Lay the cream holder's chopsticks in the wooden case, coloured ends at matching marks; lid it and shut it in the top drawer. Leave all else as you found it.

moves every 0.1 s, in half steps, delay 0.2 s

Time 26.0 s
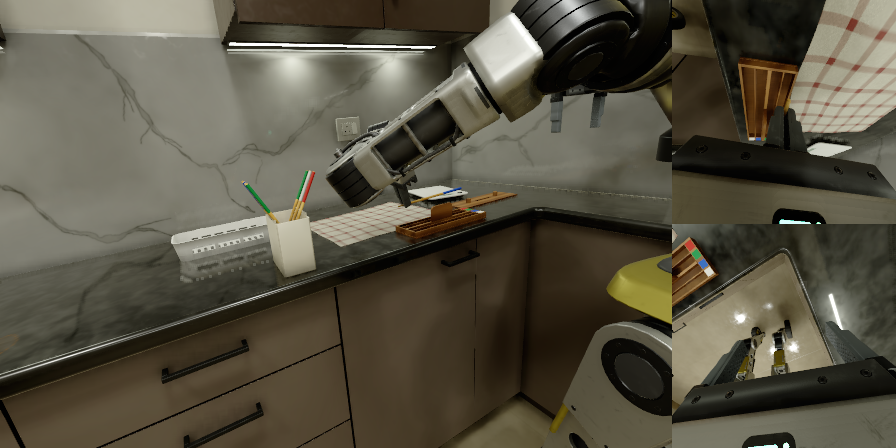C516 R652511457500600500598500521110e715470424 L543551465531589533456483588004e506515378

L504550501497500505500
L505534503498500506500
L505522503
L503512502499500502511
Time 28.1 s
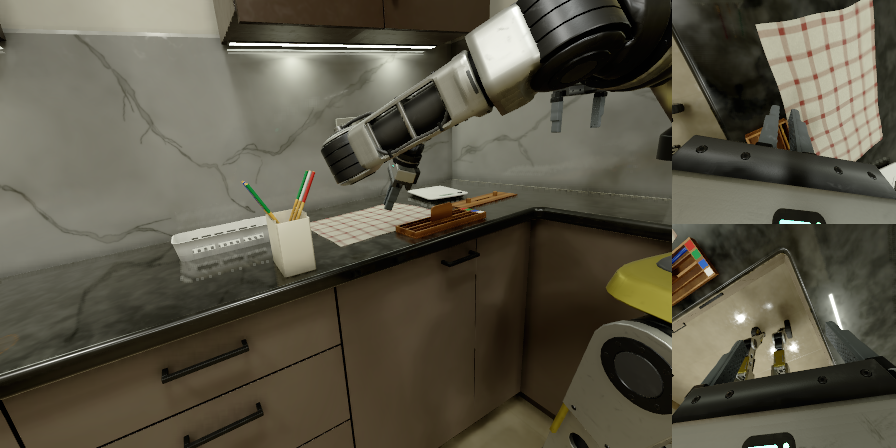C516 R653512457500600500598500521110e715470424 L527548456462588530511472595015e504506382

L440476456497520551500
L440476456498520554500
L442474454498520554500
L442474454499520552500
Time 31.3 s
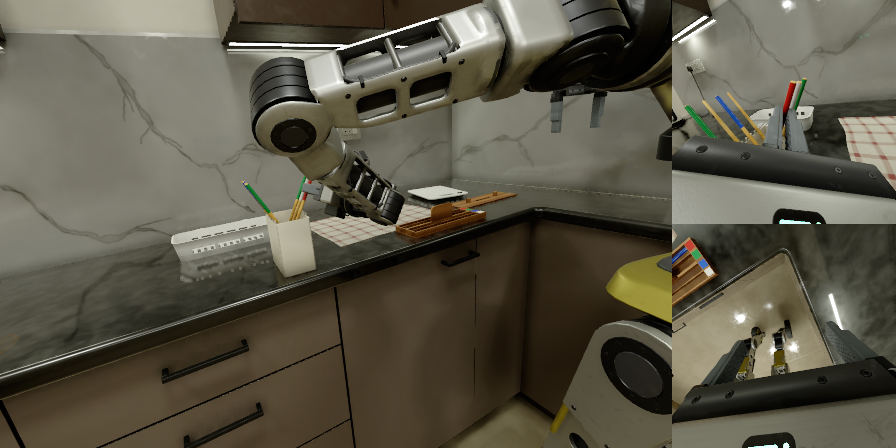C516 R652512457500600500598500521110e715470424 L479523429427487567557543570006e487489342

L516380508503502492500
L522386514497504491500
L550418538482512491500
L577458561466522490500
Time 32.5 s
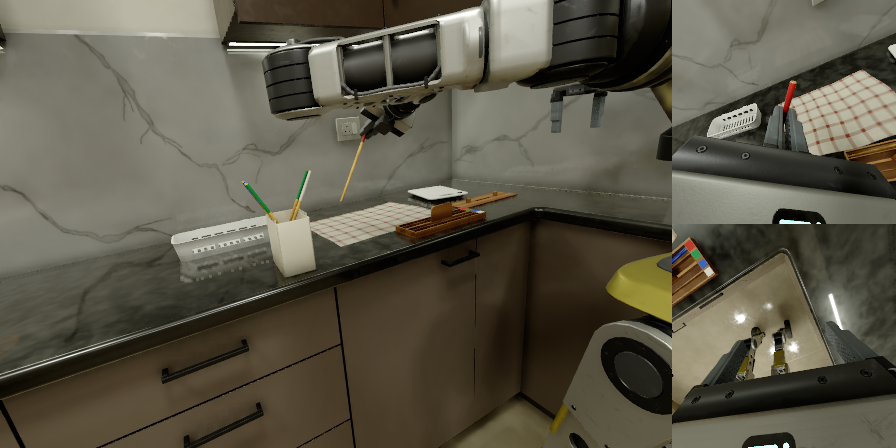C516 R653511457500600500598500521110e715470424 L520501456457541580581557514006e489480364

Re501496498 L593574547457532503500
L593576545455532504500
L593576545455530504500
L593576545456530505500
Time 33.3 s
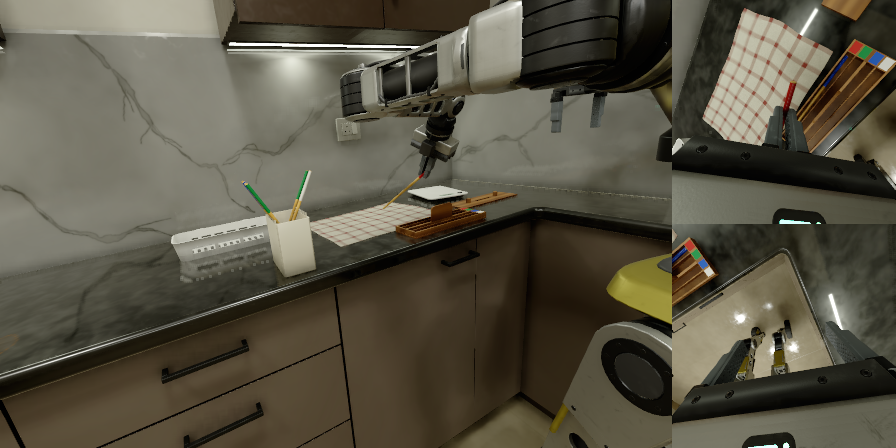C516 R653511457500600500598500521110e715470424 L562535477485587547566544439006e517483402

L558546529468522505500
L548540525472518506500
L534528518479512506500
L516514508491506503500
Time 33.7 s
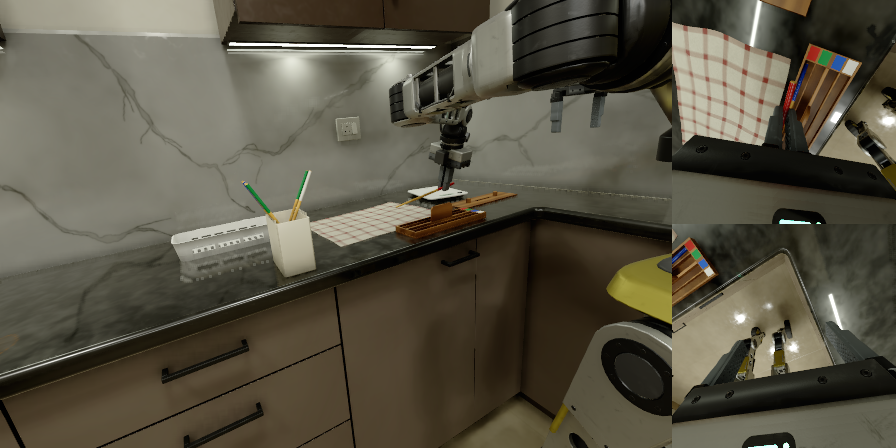C516 R653511457500600500598500521110e715470424 L578547484489597522550525417006e541487414

hold
hold
hold
hold
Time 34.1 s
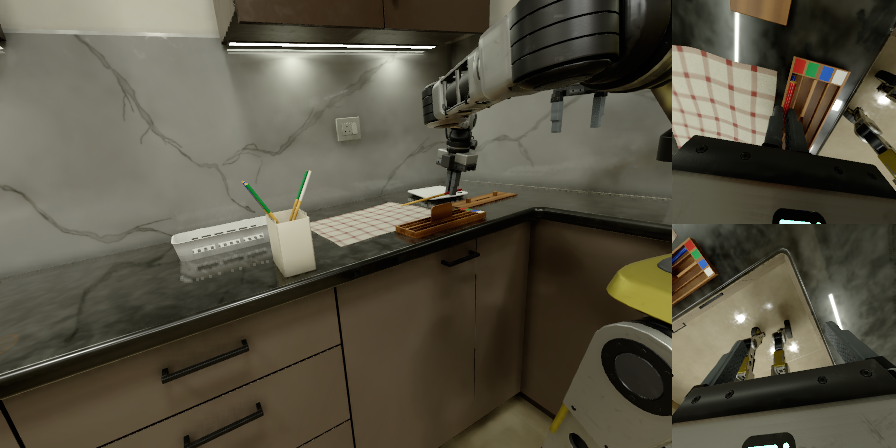C516 R653511457500600500598500521110e715470424 L582551487488598514544518412006e555489416

L496518499
L494538498499500497500
L494550498
L496550499502500497500
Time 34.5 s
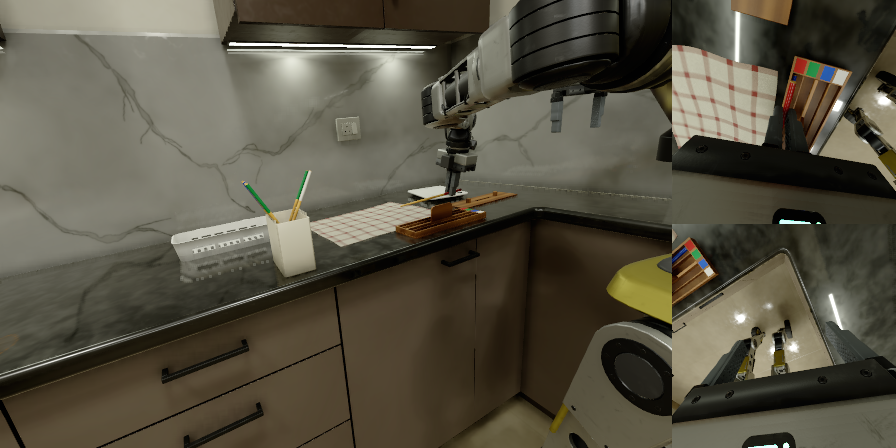C516 R653511457500600500598500521110e715470424 L582553487488598514544518412006e555490416

L497538498503500495500
L495524497
L497514498501500498500
L496508499501500498510
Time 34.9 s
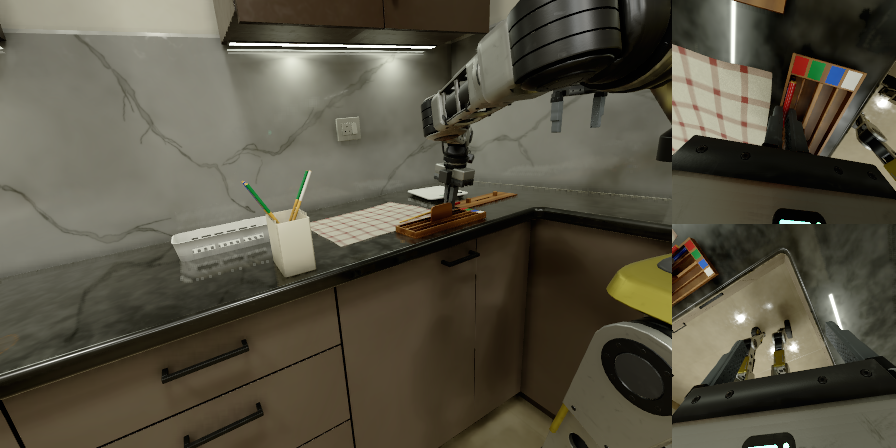C516 R653512457500600500598500521110e715470424 L581563486491598515545517412006e554495415

L497504501500500500509
hold
L501500498500500500500
hold
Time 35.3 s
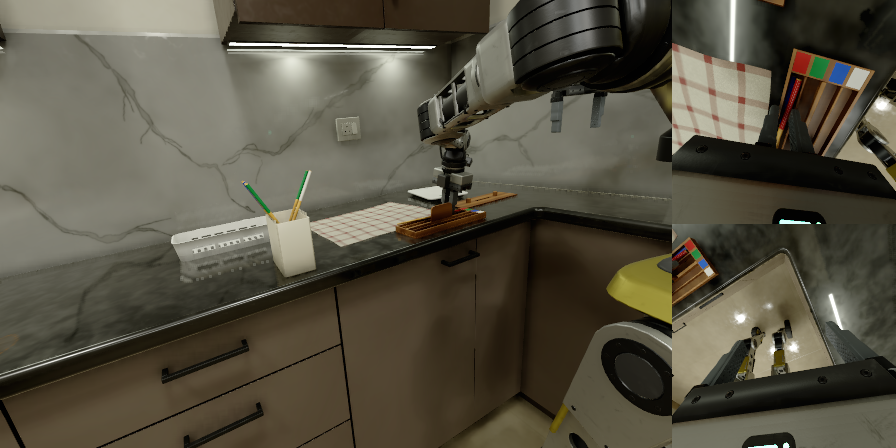C516 R653511457500600500598500521110e715470424 L580565486492599515545517413015e553497414

hold
hold
hold
L491464506509494501500e471476500
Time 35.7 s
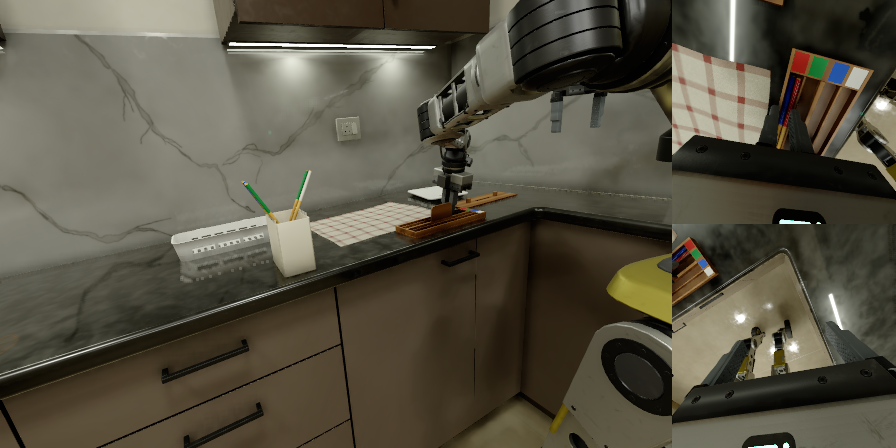C516 R653511457500600500598500521110e715470424 L580565486492598515545517413015e552497414

L476430511518490505500e443456499
L453424505531484508500
L438434495539480506500
L421444481544476505500
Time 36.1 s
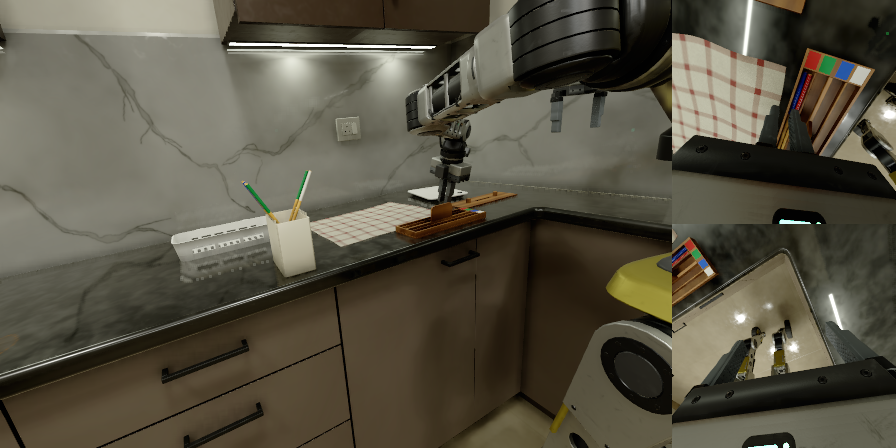C516 R653511457500600500598500521110e715469424 L576555487488596525549527417015e546492414

L409454467547474505500
L404464453550474504500
L400470444549474501500
L399474438549474499500
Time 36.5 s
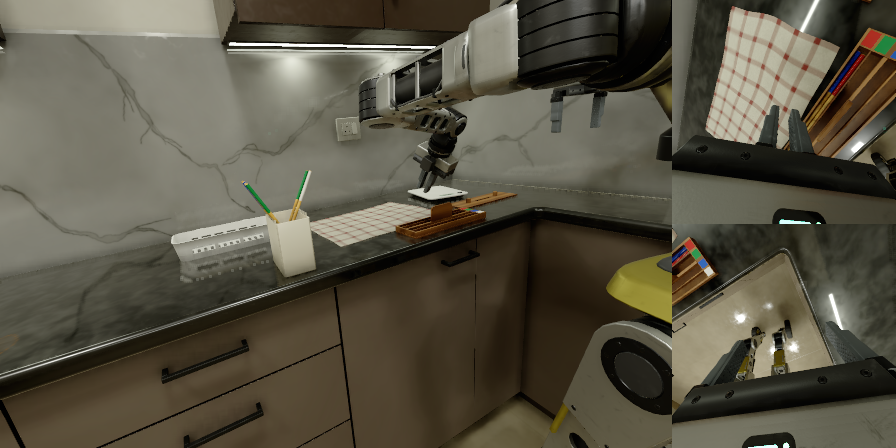C516 R653512457500600500598500521110e715470424 L558543482477581553561555443015e522486406

L396476436549474499500e421512409
L395480431549472499500e434512408
L396480429549472499500e445516406
L397482427549472499500e455518405
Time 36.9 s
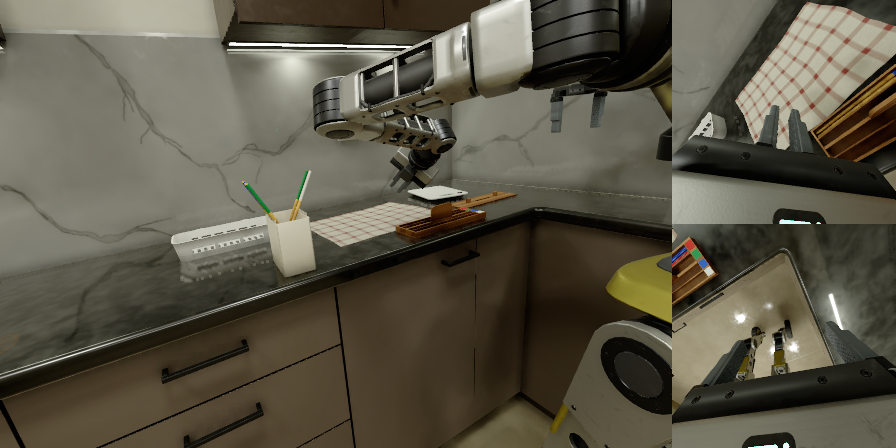C516 R653511457500600500598500521110e715469424 L535537468464557574569570480015e501488387

L395480426549470499500e462514405
L395480423547470498500e472506412
L399480421548470496500
L401478421548470496500
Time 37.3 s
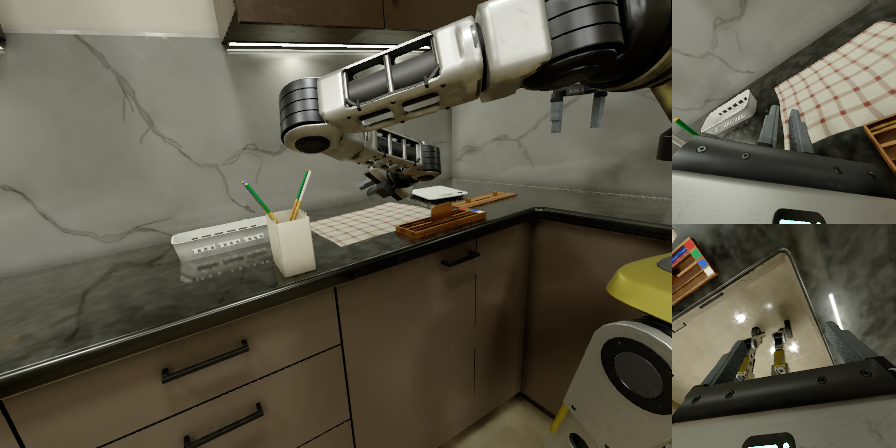C516 R653511457500600500598500521110e715470424 L512533451447529580570568522015e491491366

L406476421548468496500
L420478433541472496500
L439482448531478497500
L463490469518486498500
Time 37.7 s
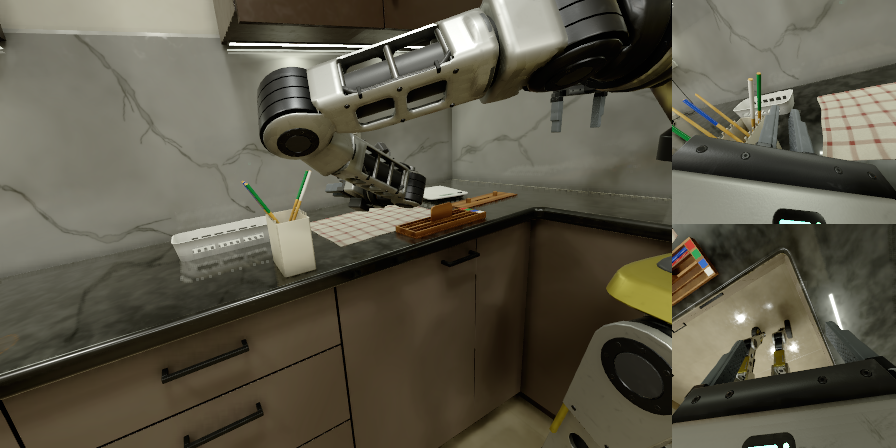C516 R653511457500600500598500521110e715470424 L490529433430503571563551559015e487491349

L486496488507494500500
hold
hold
hold
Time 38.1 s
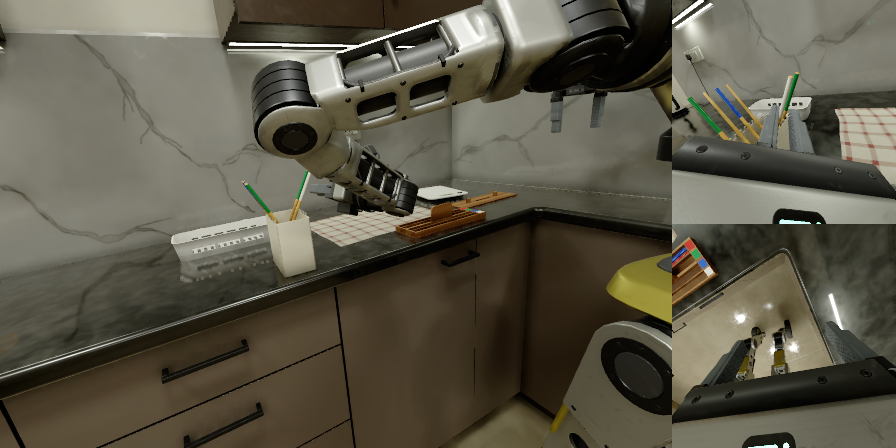C516 R653511457500600500598500521110e715470424 L484527428424496565558543569015e487490344

L487500513
L472500525
L471500526
L476498522
L483498515
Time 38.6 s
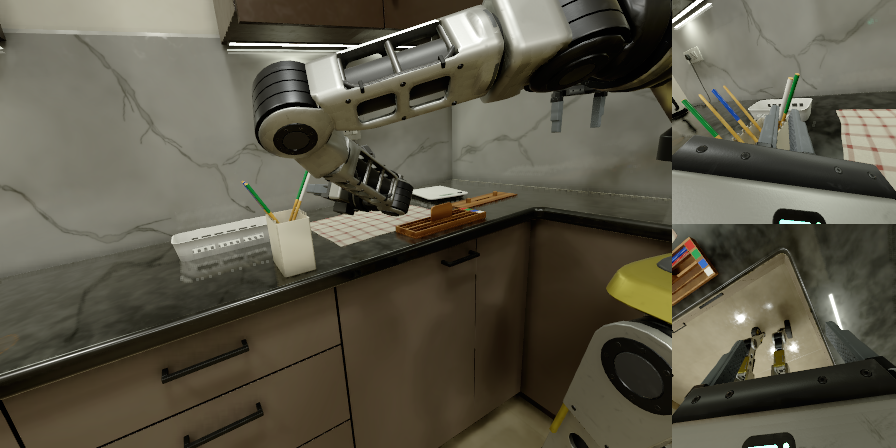C516 R653511457500600500598500521110e715470424 L481527430424496565558543569015e487490345

L489500509498498499485
hold
L499500502500500500500
hold
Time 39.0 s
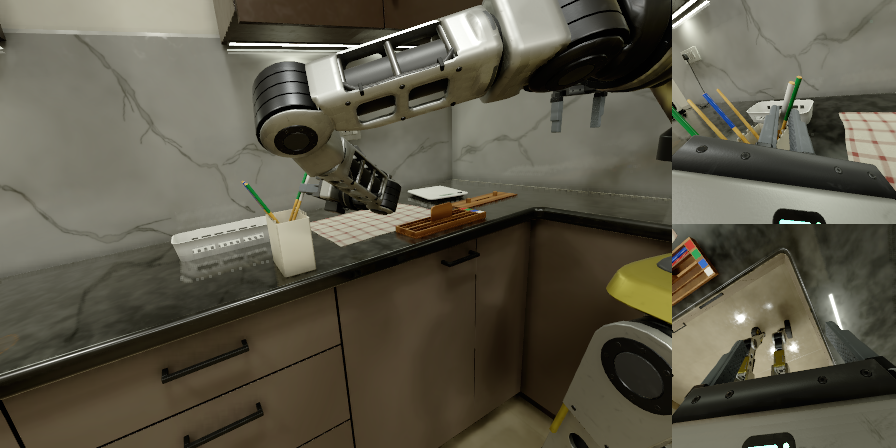C516 R653511457500600500598500521110e715470424 L477527434424497565558543570010e487490346

L500496500
L506466502501500498500
L511430505503500495500
L514402504503500492500
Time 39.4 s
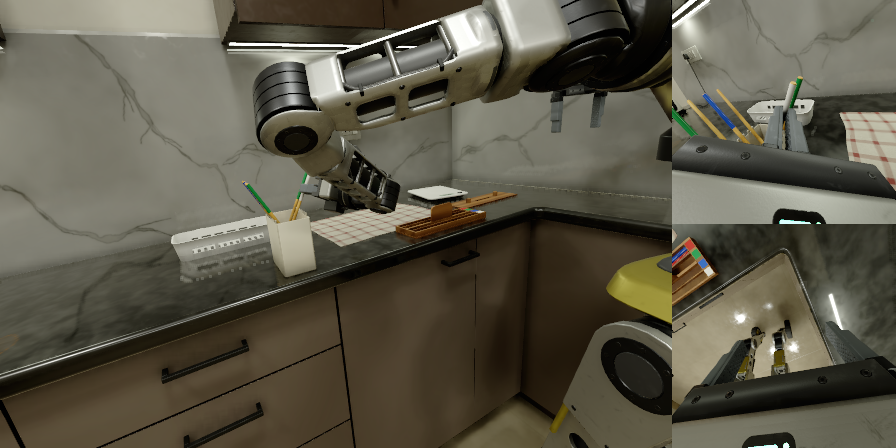C516 R653511457500600500598500521110e715470424 L476526434424497565557543570006e487490346

L513384506503500492500
L514380507501502491500
L522388510498506492500
L552424523483514493500
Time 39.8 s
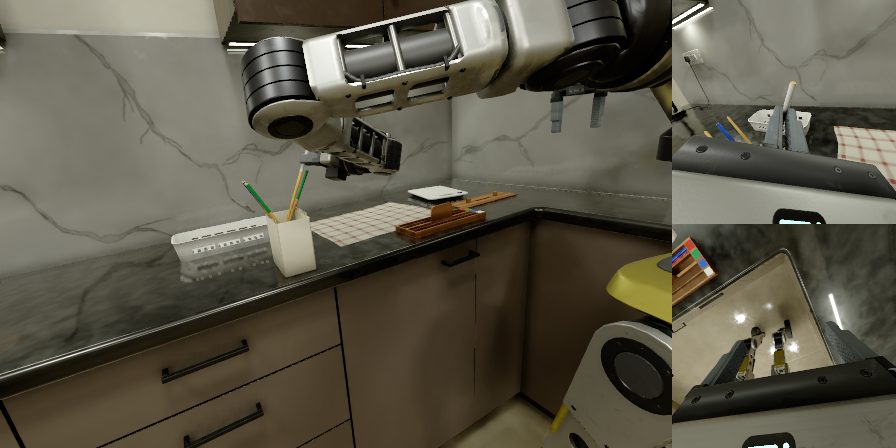C516 R653511457500600500598500521110e715470424 L479506435424500565560539570006e486484340

L584466536466524497500e498486539
L601510543457528500500e499488559
L606542543456530502500e502492573
L606558543453530502500
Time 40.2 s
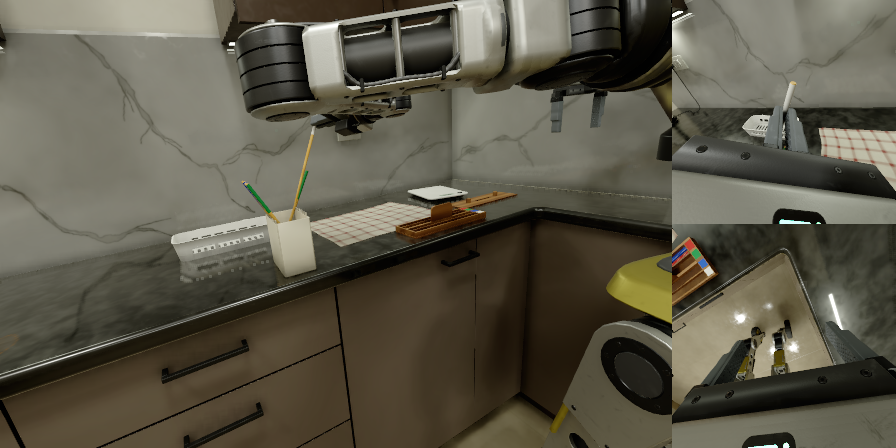C516 R652511457500600500598500521110e715469424 L491489440431513572569544558006e486480342

L605562541453530502500
L606566539454530501500
L606568539453528502500
L606570536453528502500e540498596
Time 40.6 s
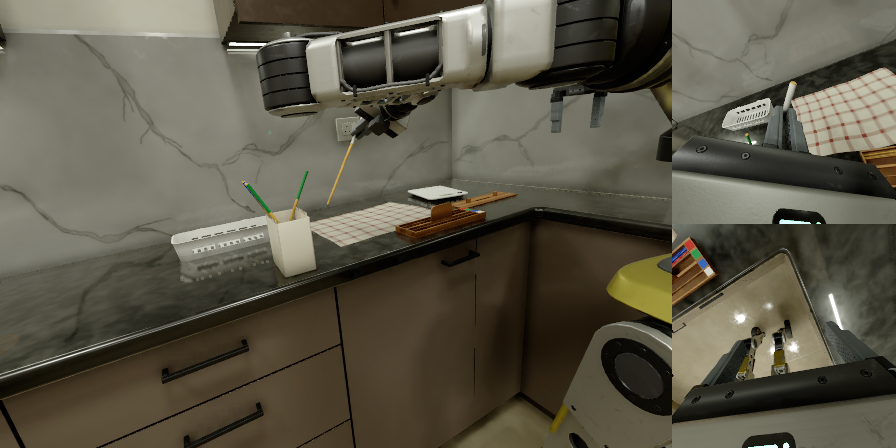C516 R653511457500600500598500521110e715470424 L517502451450541576577561518006e490480365

L605570533453530502500e548498591
L603570532456530502500e555504587
L603570530456528502500e564504585
L601570528455528504500
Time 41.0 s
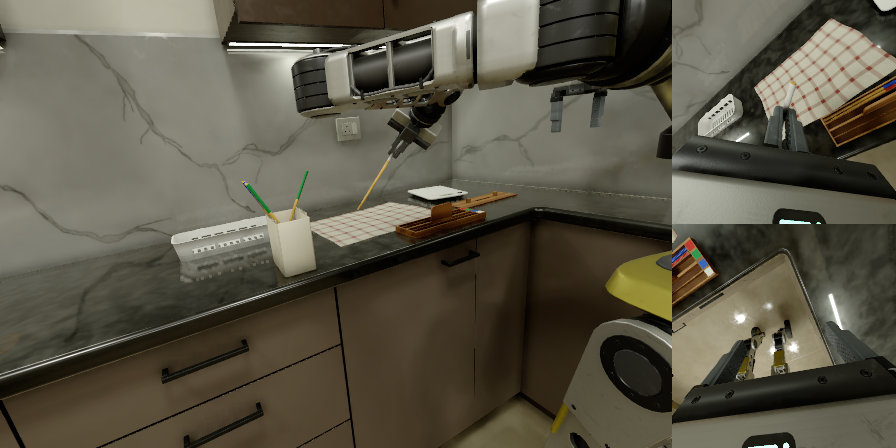C516 R653512457500600500598500521110e715469424 L538516458463564568576562483006e497480381

L601570528455528504500
L601570528453528502500
L599568527453528502500
L596564525455528504500
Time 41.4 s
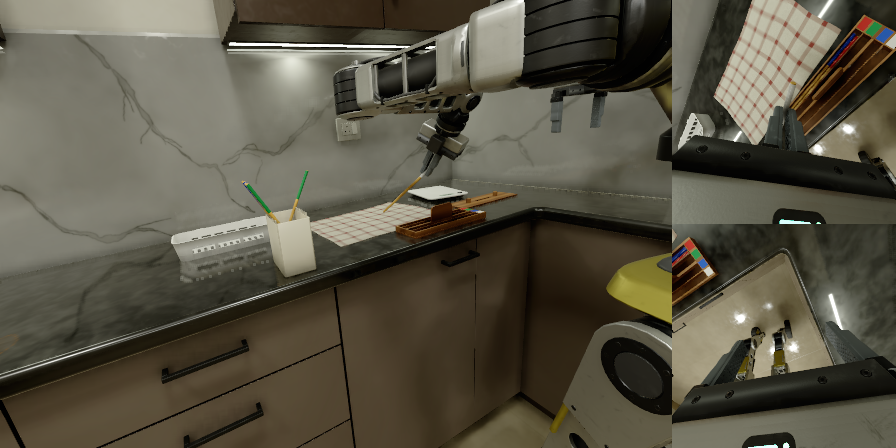C516 R653511457500600500598500521110e715470424 L563533465475586545565549442006e519483404

L592560525457526503500
L574550522463522502500
L554536519472518503500
L529520510484510502500
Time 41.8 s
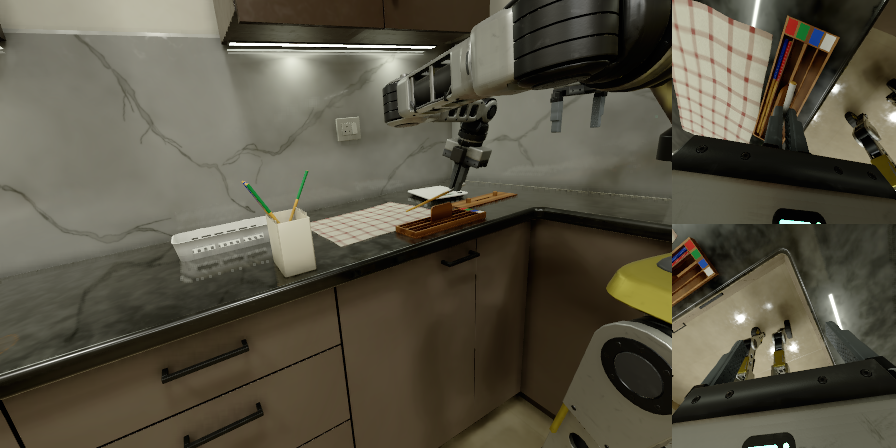C516 R653511457500600500598500521110e715469424 L582546470479596520552528419006e538487413

hold
hold
hold
hold
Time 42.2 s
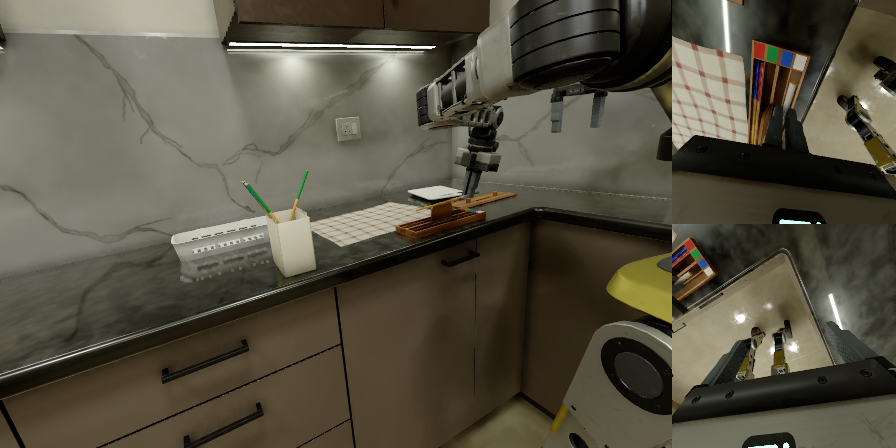C516 R653511457500600500598500521110e715470424 L590551472479597508544517412006e552490416

hold
L498518499501500498500
L498538496502500497500
L496550495503500495500
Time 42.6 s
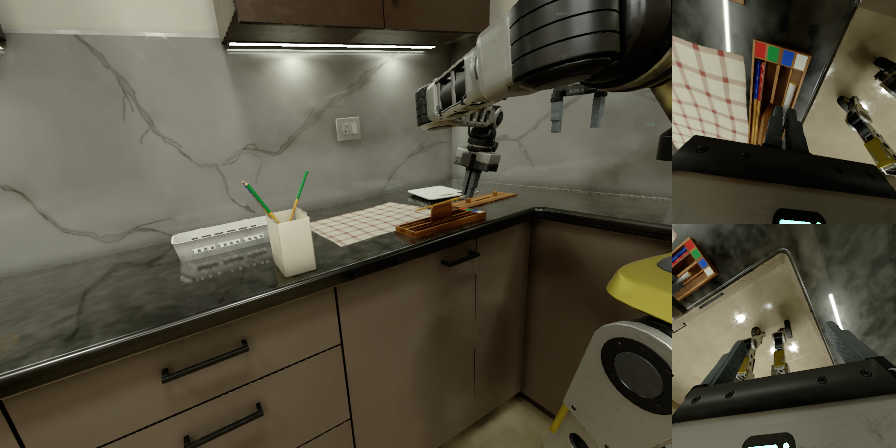C516 R653511457500600500598500521110e715470424 L590551472479597509544517412006e552490416

L496548499503500495500
L496538499503500495500e491514496
L497524498
L495514497501500498500
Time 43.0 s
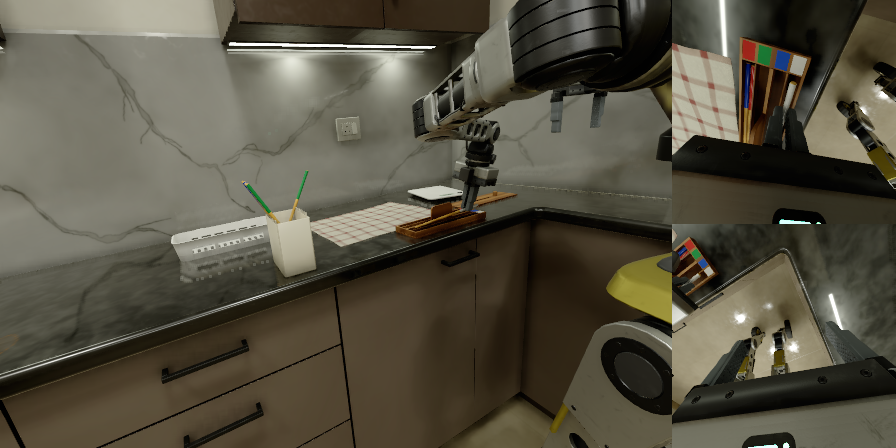C516 R653512457500600500598500521110e715470424 L589563472483598511545518412006e549495414

L497508498501498498510
L497502501500498500509
L500500500500500500500
hold
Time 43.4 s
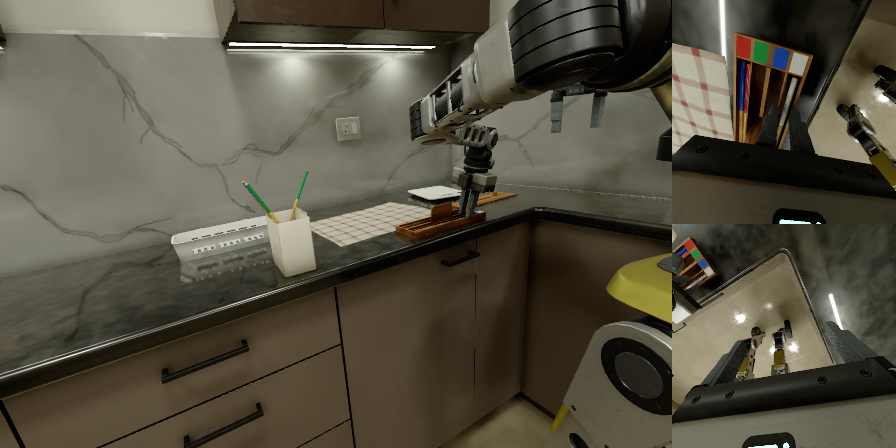C516 R653511457500600500598500521110e715470424 L588565471484598512546518413016e548496414

hold
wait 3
L492464497507496500500
L479430491519490500500
L459418482533482500500
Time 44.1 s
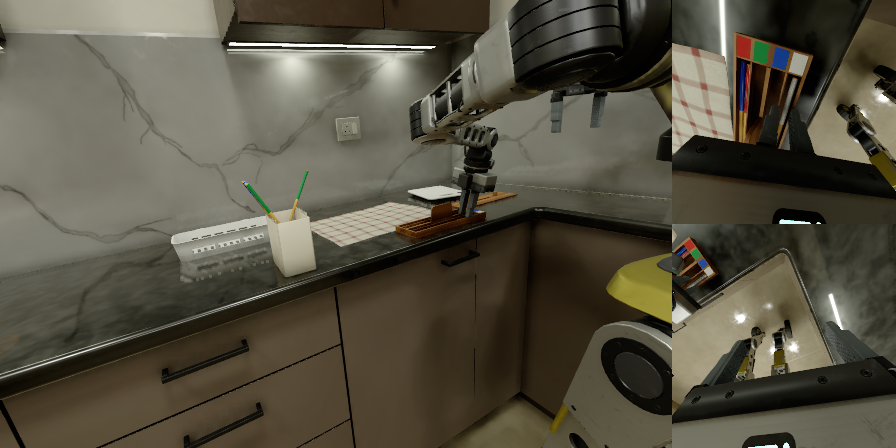C516 R653511457500600500598500521110e715470424 L588565471484598512546518413015e548496414

L444424472543478500500
L427436466546474499500
L413448462548472500500e403478448
L401456458548472500500e405484437
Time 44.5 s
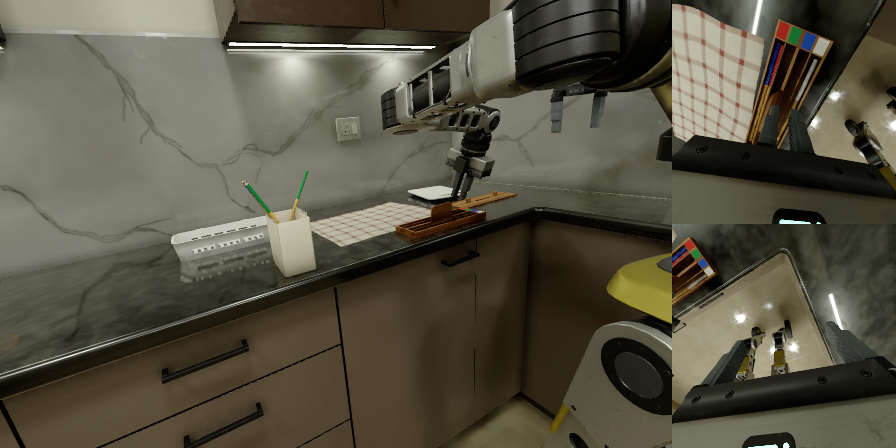C516 R653511457500600500598500521110e715470424 L580548468481593532556537426015e530489410

L394462457548472500500e409494428
L390468456548472500500e417504419
L384472457549472501500e425512410
L380476457549472501500e434512404
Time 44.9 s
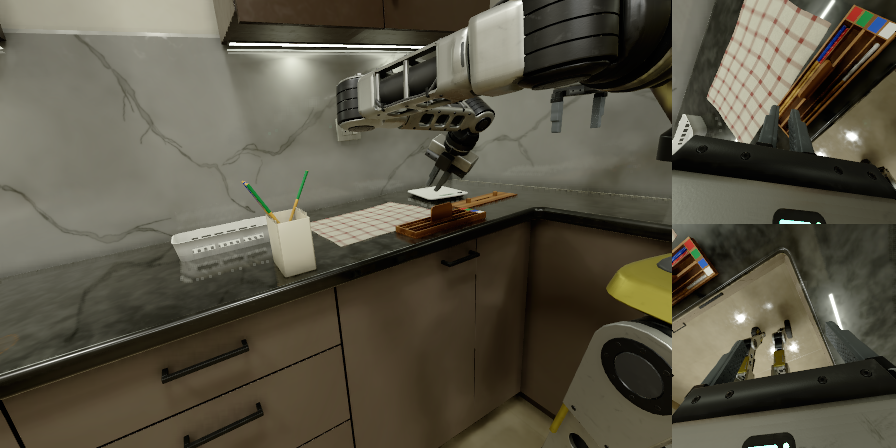C516 R653512457500600500598500521110e715470424 L558538459471575559568559458015e509486396

L380480457548470500500e442514399
L379482458549470499500e455510401
L376484459549470501500e462508401
L377484462549470501500e473506410
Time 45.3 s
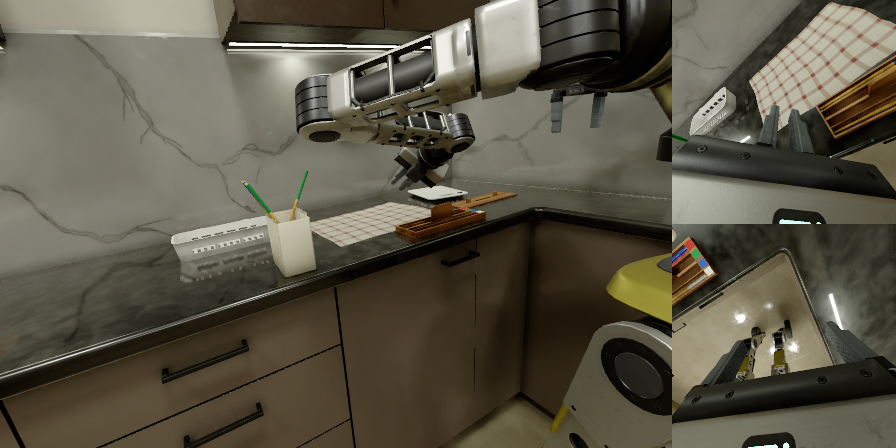C516 R653511457500600500598500521110e715470424 L532532449456550575573568498015e494488374

L378486463549470501500e483498429
L379486466549470501500
L384488469548472500500
L402492474540476500500
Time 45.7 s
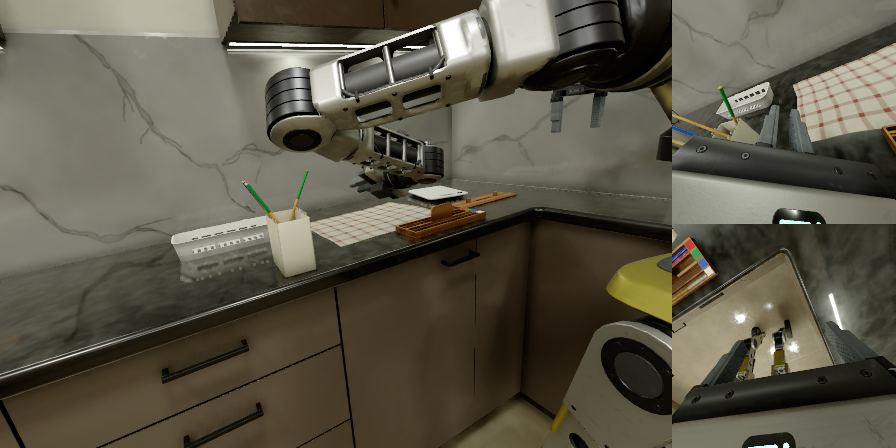C516 R653511457500600500598500521110e715470424 L504529440439521576569561539015e488489355

L428494481531482501500
L461496491516490501500
L486498496504496501500
hold
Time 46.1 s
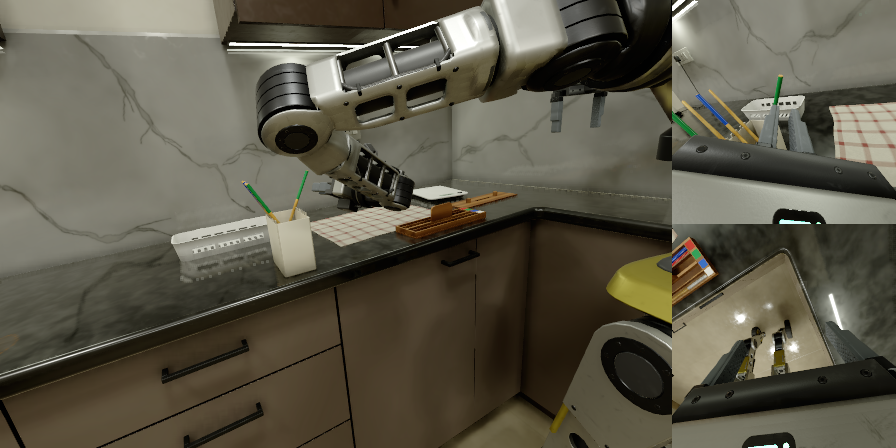C516 R652511457500600500598500521110e715470424 L483527434426498567559545567015e487490348

hold
L488500514
L473500526501498498500
L471498526
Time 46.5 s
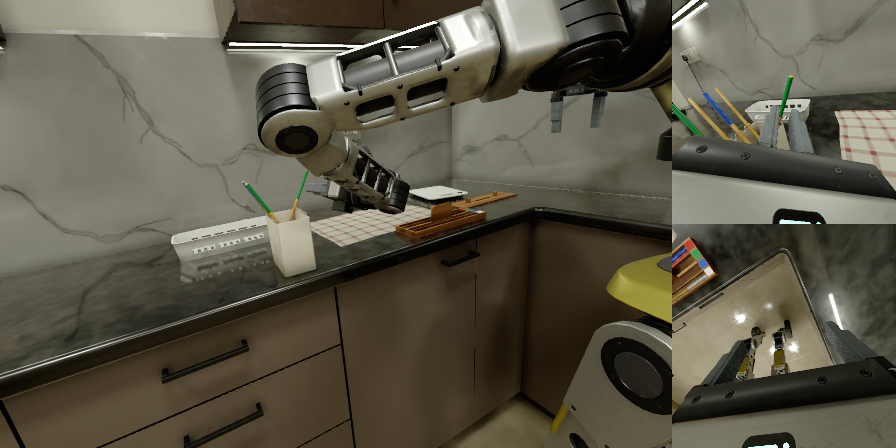C516 R653511457500600500598500521110e715470424 L481527434425497565558543569015e487490348

L475498524
L482500517
L490500508500500500485
L498500503
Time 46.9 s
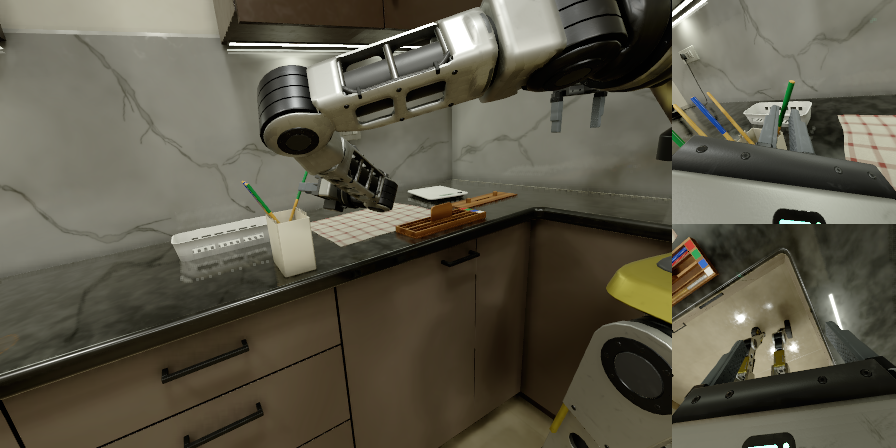C516 R653511457500600500598500521110e715470424 L475526439424497565558543570015e487490350

hold
hold
L502494501
L505464503501502496500
